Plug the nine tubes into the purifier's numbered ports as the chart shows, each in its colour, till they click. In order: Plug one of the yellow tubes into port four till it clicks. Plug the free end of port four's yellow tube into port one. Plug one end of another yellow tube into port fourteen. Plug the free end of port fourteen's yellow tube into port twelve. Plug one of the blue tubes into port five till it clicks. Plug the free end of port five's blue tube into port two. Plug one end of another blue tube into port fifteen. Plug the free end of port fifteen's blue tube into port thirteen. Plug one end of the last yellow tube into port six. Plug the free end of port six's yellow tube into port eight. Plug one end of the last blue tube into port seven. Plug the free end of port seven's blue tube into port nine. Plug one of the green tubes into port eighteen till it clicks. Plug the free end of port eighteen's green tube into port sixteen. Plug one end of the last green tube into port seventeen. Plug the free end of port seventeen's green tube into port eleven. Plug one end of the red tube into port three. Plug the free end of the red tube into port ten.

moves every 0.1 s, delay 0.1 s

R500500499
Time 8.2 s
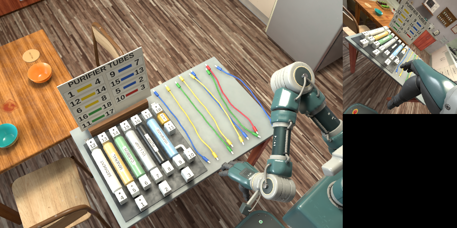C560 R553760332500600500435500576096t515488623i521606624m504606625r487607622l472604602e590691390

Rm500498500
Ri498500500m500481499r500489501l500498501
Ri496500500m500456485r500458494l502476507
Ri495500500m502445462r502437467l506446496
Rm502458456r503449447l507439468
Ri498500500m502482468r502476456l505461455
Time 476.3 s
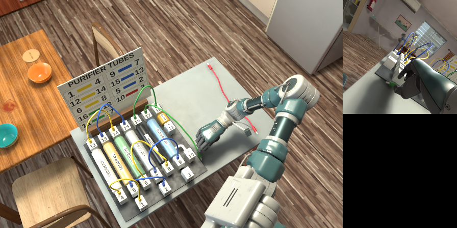C560 R532811387463588470430452447010t515529624i515564625m506543574r490540566l478539560e603713392

hold
R498503498500503495500
R495506498499505489500
R493507499499507487500
R493508499499507488500
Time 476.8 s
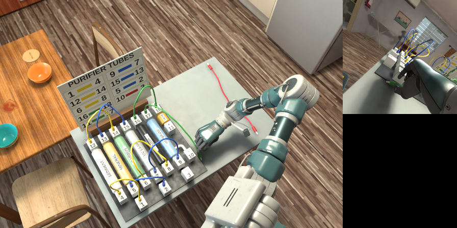C560 R531813387470591470424458451010t515529624i515564625m506543574r490540566l478539560e602713392

R496509499500505492500
R500510498
R502509498500500499500
R502507498
hold
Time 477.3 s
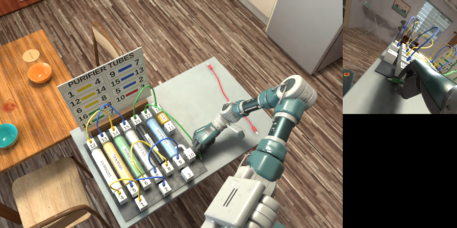C560 R530817386477593471417466455010t515529624i515564625m506543574r490540566l478539560e602715393

R501501499
hold
hold
hold
Rt500500501
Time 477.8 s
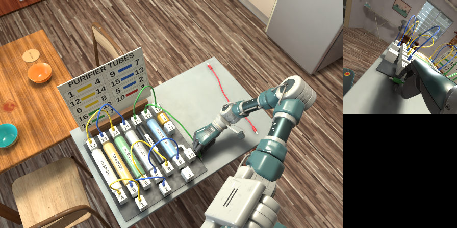C560 R531818386477593471417466455009t515530624i515564625m506543574r490540566l478539560e602715393

hold
hold
Rt499499500
hold
Rt499498500
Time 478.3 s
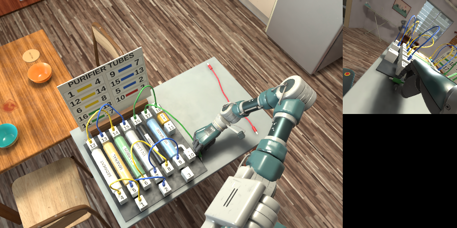C560 R531818386477593471417466455009t515530624i515564625m506543574r490540566l478539560e602715393

hold
R500500499500502497500
R501501499500505492500
R502501500500507487500
R502501500500508486500
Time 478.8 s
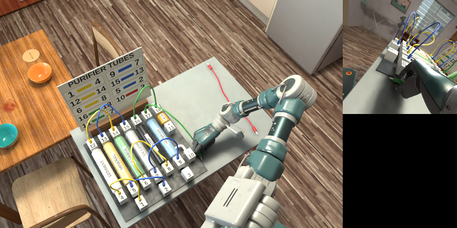C560 R531818386483594472413472459008t514531624i515564625m506543574r490540566l478539560e601714393

R501500500499507489500t500497501e500495499
R501500500500504494500t501497501
hold
R500500499
Rt500498500
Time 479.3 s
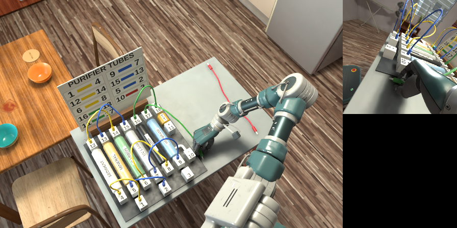C560 R532818387493596473408484466010t515529625i515564625m506543574r490540566l478539560e601711393

hold
hold
hold
R500500499498500499500t500501500
R500501499497500497500t501507498i501494498m500500499r500500499l501500499
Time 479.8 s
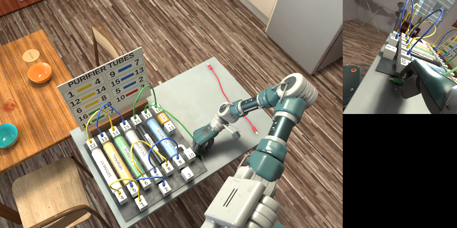C560 R532818387493596472408484466010t515529624i515564625m506543574r490540566l478539560e601712393

Rt501515496i502487496m500500497r500500497l501500497
R500500499499500499500t502522492i504480492
Rt502521492i503481492m500500497r500500497l501500497
Ri503482493m500500497r500500497l501501497
Rm500500497
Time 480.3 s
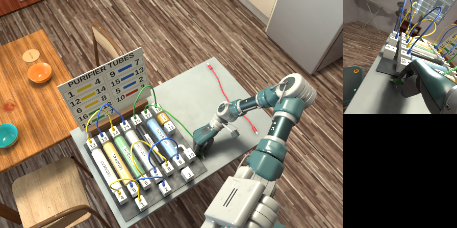C560 R532819387496595470407485466000t516536623i516559623m507544570r490540562l479539556e601712393

Ri504481492m500500497r500500497l500500498
Rt502520492i503480492m500500497r500500497l500500498
Rm500500497l500500498
hold
R500500499m500500497r500501498l500501499
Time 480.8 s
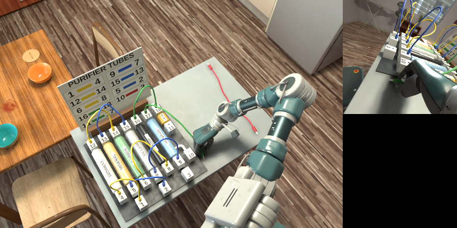C560 R532819387496595470407485466000t515536623i516558624m507544566r490540558l479540553e601712393

hold
hold
Rm500501499r499501499l500501499
R500496499501500501500
R501489501502499502500
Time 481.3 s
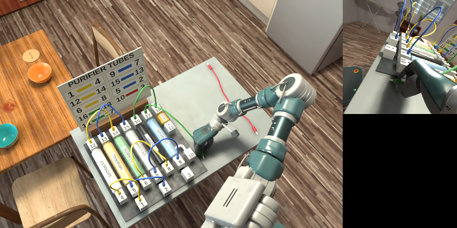C560 R532819387495595470407485466000t515536623i516558624m507544563r490541557l478541551e601712393

R502480504504497505500r500502499
R502472508507494508500
R500468511510492510500
R497469513512490512500
R495473514513490512500
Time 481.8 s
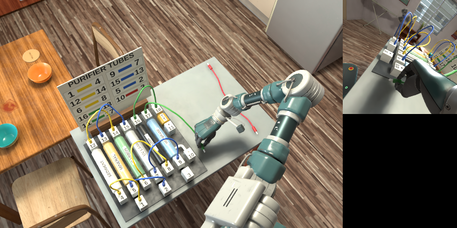C560 R532806392484597482414477454000t515536623i516558624m507545563r490543556l478541551e603702389

R494476514512490513500
R492480514512490512500
R490482514512489512500
R489485514512489512500
R488487514512490513500
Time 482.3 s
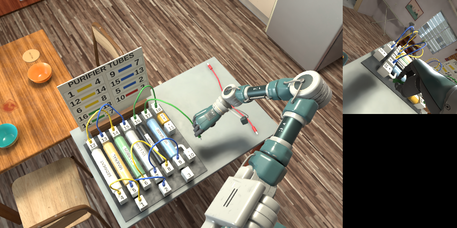C560 R527795401465594498430473434000t515536623i516558624m507545563r490543556l478541551e607701386

R487490513512490513500
R486491513513490512500
R485493512512489512500
R483495512512489512500
R481497512512489512500
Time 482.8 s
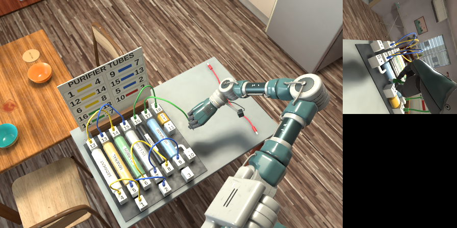C560 R519791408445583508450475417000t515536623i516558624m507545563r490543556l478541551e607707388

R480499512512489512500
R480501511512489512500
R478503510512489512500
R476505509512488512500
R473508508511488512500
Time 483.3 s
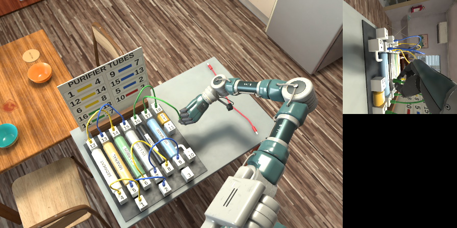C560 R507791414427567511472485405000t515536623i516558624m507545563r490543556l478541551e603719393

R474513505510489511500
R477518503508491509500
R483517501505493506500
hold
R498502499
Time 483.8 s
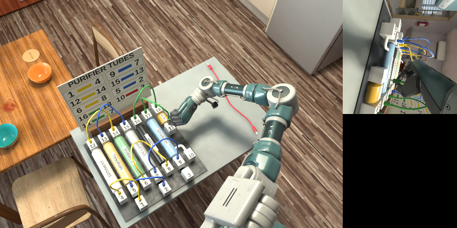C560 R497798416417555507487493401000t515536623i516558624m507545563r490543556l478541551e596731396

R501499498
hold
hold
R501499499501500500500
hold
hold
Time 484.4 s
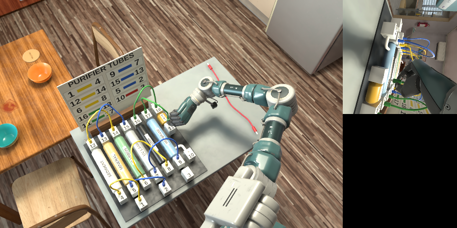C560 R497798416417555507487494401000t515536623i516558624m507545563r490543556l478541551e596732397

hold
hold
R501504500496500501500
R502508501492500501500
R501510500493500501500
R500507499
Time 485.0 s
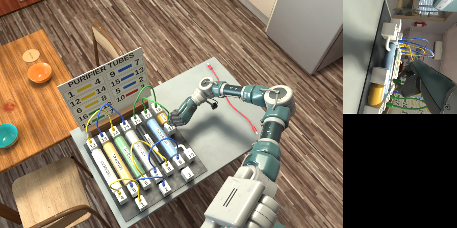C560 R497801417417555503487487402000t515536623i516558624m507545563r490543556l478541551e594735397

R500505498
R501504498
R501503498
hold
hold
